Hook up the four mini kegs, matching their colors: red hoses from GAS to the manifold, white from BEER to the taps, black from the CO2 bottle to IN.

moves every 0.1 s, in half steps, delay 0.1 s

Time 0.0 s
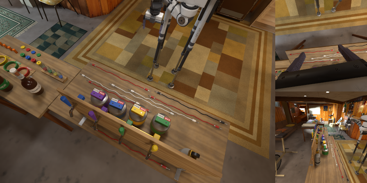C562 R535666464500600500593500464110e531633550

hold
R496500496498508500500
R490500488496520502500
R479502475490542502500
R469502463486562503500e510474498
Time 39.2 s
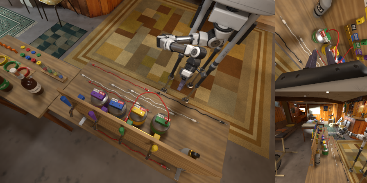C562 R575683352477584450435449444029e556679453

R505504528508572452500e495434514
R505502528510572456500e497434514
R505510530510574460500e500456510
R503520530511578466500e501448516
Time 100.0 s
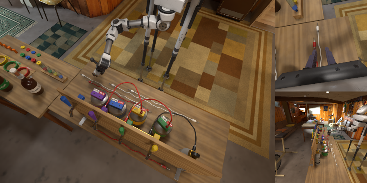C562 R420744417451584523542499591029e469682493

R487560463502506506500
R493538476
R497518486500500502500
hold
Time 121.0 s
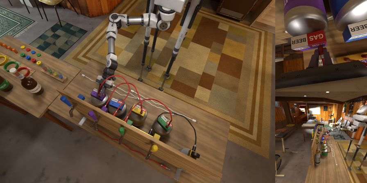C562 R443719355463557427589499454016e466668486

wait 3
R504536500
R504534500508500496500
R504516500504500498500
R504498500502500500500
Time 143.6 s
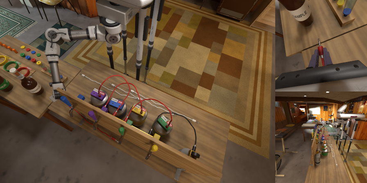C562 R351748370449580531558506581016e377651429

R488382498498476512500
R488370496499472514500e510422552
R488364494499468518500e510442560
R486362491499468520500e507462570
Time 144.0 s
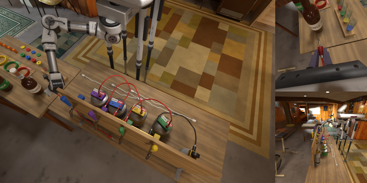C562 R350727370439576521544511589016e379639435

R484360491499468522500e505480574
R484360487501468524500e505488568
R485360485503468526500e504498560
R485360481505468528500e508490546
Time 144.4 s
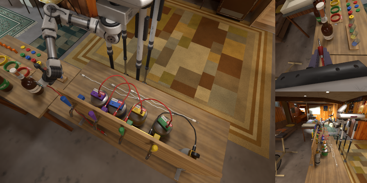C562 R347696367424564504518516597016e380632452

R487360479505470528500e508490542
R489360480505470528500e513480537
R495364484505470526500e510490540
R498368490505468526500e514488551
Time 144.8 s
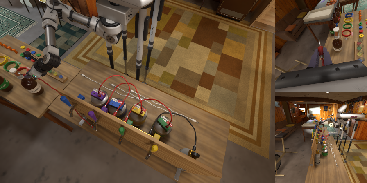C562 R345668363414549488494513599016e383629461

R506382500505464520500e511510563
R512394508505462518500e517508573
R517406515503462516500e523508579
R521414517501462516500e531500581
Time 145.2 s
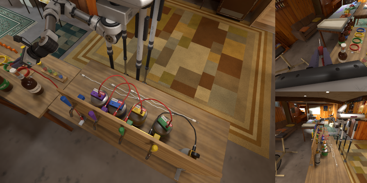C562 R346648363413539471471508596016e385630470

R523418521499462514500e533510583
R525422527499460514500
R531434533500460512500
R534444539500460510500
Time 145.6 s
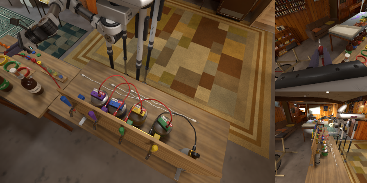C562 R352629368422529445443502582016e393633491

R536460542500462504500
R536474544500464502500
R534482539500468500500
R531486535500470500500
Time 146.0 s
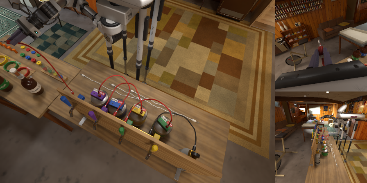C562 R359622376437527427424500565016e401642504

R529486531498474502500
R525488529496478502500
R519490525496482504500e517534523
R515494519496486504500
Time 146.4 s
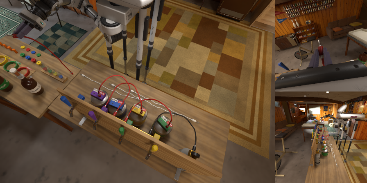C562 R364619382449525418415500553016e404649509

R510496512498490502500
R506498506
R502500502500498500500
hold
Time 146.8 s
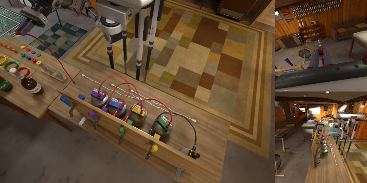C562 R367618385455523414411500546016e406653512

hold
hold
hold
hold
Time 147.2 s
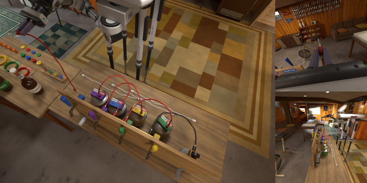C562 R367618385455522414411500546016e406653512

hold
hold
hold
hold
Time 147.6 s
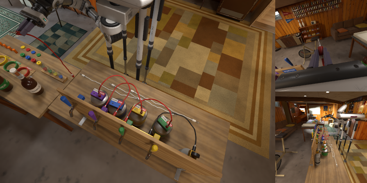C562 R367618385455522414411500546016e406653512

hold
hold
hold
hold
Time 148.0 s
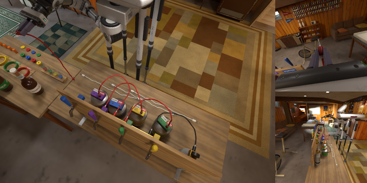C562 R367618385455522414411500546016e406653512

hold
hold
hold
hold
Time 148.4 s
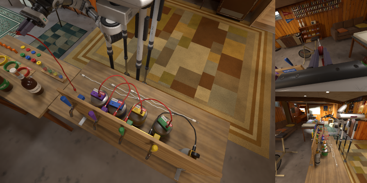C562 R367618385455522414411500546016e406653512

hold
hold
hold
B498501500
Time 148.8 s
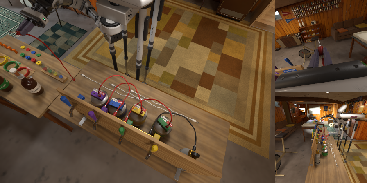C562 R367618385455522414411500546016e406653512

B493506502
B484514505
B475522508
B466529510
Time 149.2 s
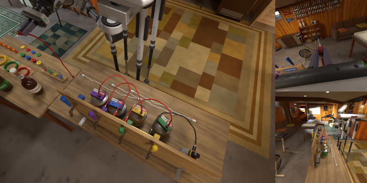C562 R372618386456523413411500545016e412653513

B459535512
B454539514
B452541515
B451541515
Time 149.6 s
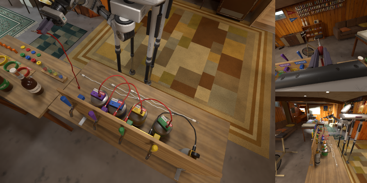C562 R396618390459522412409500542016e433653519

B452541515
B455538514
B459534512
B466529510
